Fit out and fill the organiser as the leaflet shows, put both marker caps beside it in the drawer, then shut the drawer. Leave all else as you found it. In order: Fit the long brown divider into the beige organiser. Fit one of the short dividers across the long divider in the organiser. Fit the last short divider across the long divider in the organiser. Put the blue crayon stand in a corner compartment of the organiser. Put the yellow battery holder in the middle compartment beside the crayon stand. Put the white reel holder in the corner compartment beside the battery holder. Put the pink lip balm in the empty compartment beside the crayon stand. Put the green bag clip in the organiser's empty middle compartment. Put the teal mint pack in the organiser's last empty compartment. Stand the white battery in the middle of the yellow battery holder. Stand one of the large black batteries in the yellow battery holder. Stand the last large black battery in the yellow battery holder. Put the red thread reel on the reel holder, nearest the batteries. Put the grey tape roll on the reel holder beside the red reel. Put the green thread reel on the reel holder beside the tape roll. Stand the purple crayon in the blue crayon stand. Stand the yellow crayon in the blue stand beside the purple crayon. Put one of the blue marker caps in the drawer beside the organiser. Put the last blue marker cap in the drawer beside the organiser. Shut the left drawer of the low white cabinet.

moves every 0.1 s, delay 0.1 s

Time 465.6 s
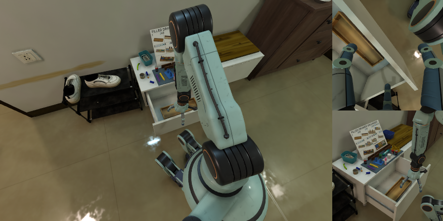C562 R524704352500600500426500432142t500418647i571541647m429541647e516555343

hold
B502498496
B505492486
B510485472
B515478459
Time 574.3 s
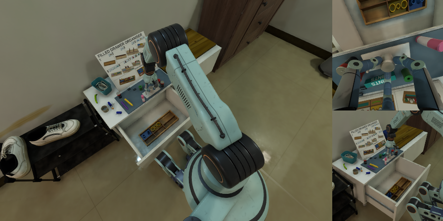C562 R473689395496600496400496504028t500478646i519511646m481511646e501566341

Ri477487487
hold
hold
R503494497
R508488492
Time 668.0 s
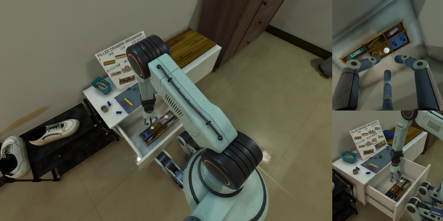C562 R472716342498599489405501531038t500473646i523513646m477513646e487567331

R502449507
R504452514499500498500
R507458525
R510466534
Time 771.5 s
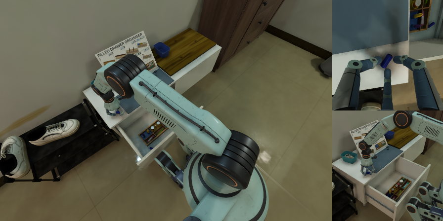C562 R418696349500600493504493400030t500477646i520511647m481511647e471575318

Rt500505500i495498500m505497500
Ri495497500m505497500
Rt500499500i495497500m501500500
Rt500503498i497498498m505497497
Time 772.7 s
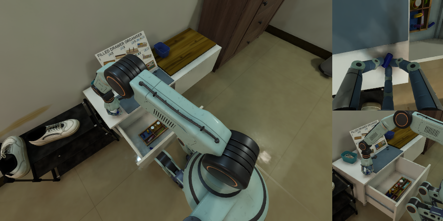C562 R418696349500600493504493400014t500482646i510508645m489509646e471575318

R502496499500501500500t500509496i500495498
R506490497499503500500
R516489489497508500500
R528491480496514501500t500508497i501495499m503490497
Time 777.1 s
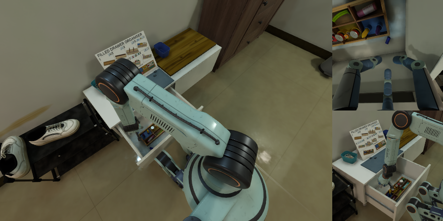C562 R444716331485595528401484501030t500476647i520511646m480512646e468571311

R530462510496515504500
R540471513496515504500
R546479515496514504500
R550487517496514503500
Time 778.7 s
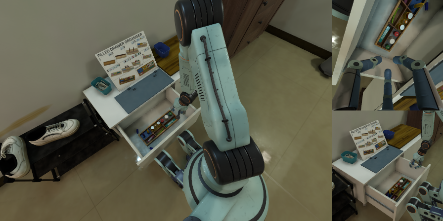C562 R520694355482597519432474569030t500476647i520511646m480512646e520547340

R503500502500501499500
hold
hold
R504500495t500506500i496498500m503497500
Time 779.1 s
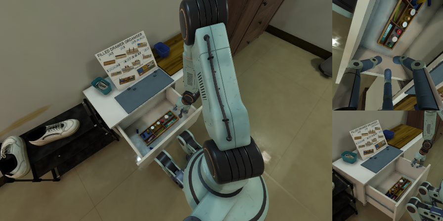C562 R522694356483597519434474571030t500476647i520511646m480512646e522547340

R509500489499500499500
R517500481498500498500t500506500i496498500m503497500
R525500473498500498500t500506500i496498500m504498500
R530501468497500498500t500505500i496498500m504498500
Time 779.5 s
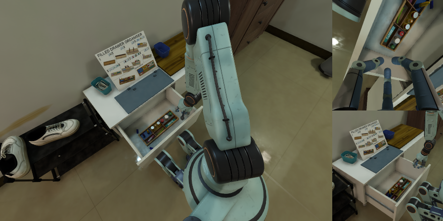C562 R527694351484597518434476571021t500482647i516509646m483510646e525547341

R530503467497500498500t500506500i496498500m504498500
R527508470t500506500i496498500m504498500
R524515474t500506500i496498500m504498500
R514522485502500502500t500506500i496497500m504498500
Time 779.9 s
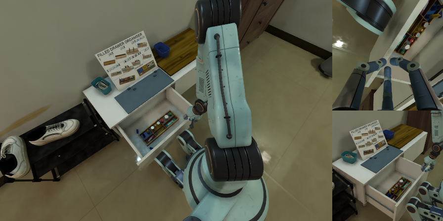C562 R539696338486598515433480572010t500490647i512507647m487507646e534550344

R505526495505500504500i496497500m504498500
R501524499i496497500m504498500
R500517500t500502499i495497500m505497500
R500508500i495497499m505497500
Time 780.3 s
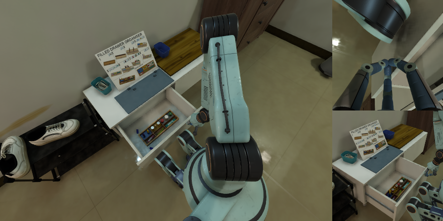C562 R543706334482597519434474571001t500494648i508505647m491505647e540565352

R500502500t500504498i495497497m504498498
Rt500506497i494496496m505497496
hold
Rm505497497
R498500502501500501500
R495500505
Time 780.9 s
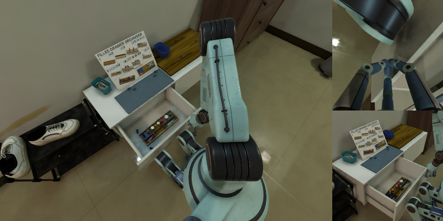C562 R543708334483597519434474571000t500494647i507504647m493505647e540567352

R494500507501500501500t500505497
R493500508502500501500
R492501509502500502500i495497496
R490501511502500502500t500505497i494498497
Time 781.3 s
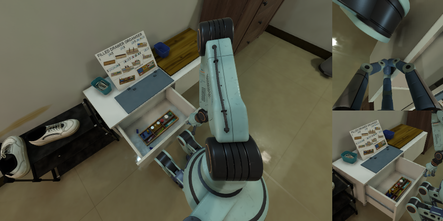C562 R541708336481596521435472570000t500493647i507503647m493502647e538567352

R488501513503500502500i495498497
R485501516504500503500
R482502520505500505500
R479503524506500506500m505500498
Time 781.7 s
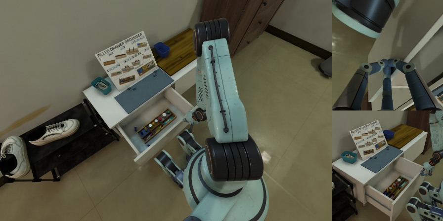C562 R536708341478594525436467569000t500493647i507503647m493502647e535568352

R476503527507499506500
R474503528507499506500i495499498m504500498
R473503529507500506500
R473503529507500506500t500505498
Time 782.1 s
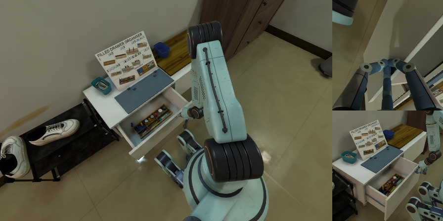C562 R526709352470589533439455565000t500493647i507503647m493503647e530570352

R474503528507500507500
R474503528507500507500t500504498
R474503528507500506500m504500498
R474503528507500506500t500504497
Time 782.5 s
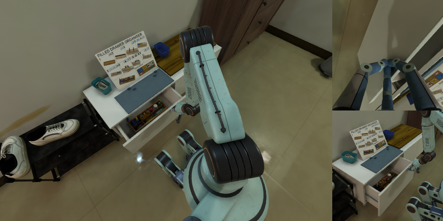C562 R515710365461582542444443560000t500493647i507503647m493503646e524574352

R474503528507499507500i496500498
R474503529507500507500
R476503527507500506500
R478503523507500505500t500504498
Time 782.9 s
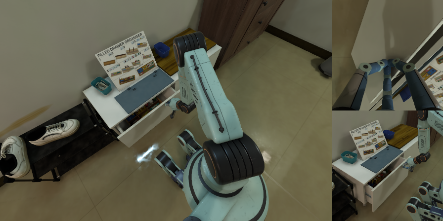C562 R503711377454574550450432554000t500493646i506503646m493503646e520579352

R482502519505500505500
R486502515504500504500
R490501511503500502500
R493501507502500501500t500503498i497500498
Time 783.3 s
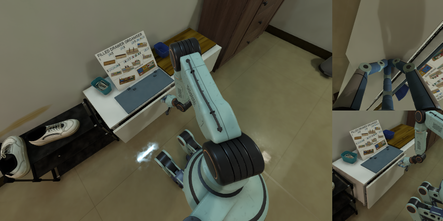C562 R496711385449566555455425548000t500493646i506503646m493504646e517584352

R497501504501500501500
hold
hold
hold
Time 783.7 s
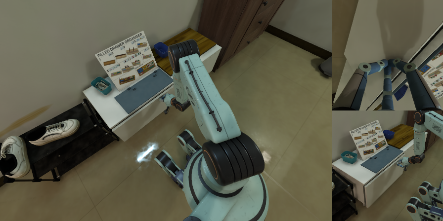C562 R494712387448564556456423547000t500493646i507504646m493504646e516585352

R499500501
R497500503
R496500504
R495500505
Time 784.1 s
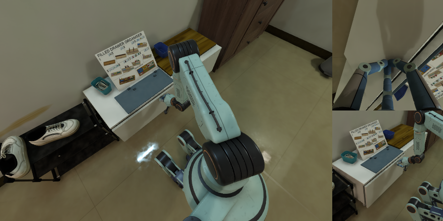C562 R493712387448564556456423547000t500493646i507504646m493503646e516585352

R495500505
R495500505
R496500505
R496500505
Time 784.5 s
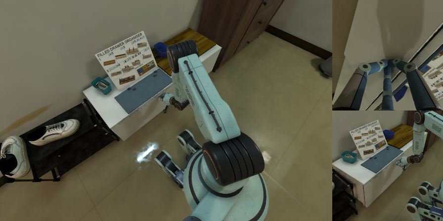C562 R492712389448564556456423547000t500493646i507504646m493503646e515585352

R495500504t500499500i499502501m502501501
R496500504t500499500i499501501m502500501
R497500504t500500501
R500500500t500499499i499502499m502501499
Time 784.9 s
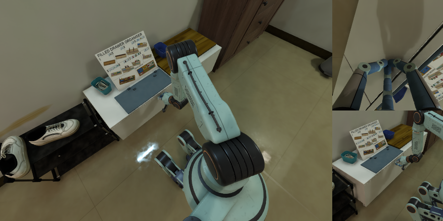C562 R490712391448564556456423547000t500491646i507504646m493503647e514585352

Rt500501498i497502498m503501498
R500501500t500502498i497501498
hold
hold
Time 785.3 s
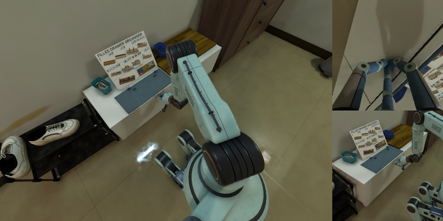C562 R490711391448564557456423547000t500491646i507504645m494503646e514585351

Ri497500499
Rt500502499
R501500499t500501499
R505499494t500494501i504504501m496504500
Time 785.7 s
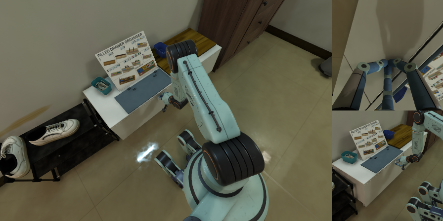C562 R490712391448564557456423547000t500491645i507504646m494504646e514585351

R512496487t500482502i515510502m485510502
R520490479t500476501i521514501m479513501
R525483473i518511500m482510500
R527474471i510505500
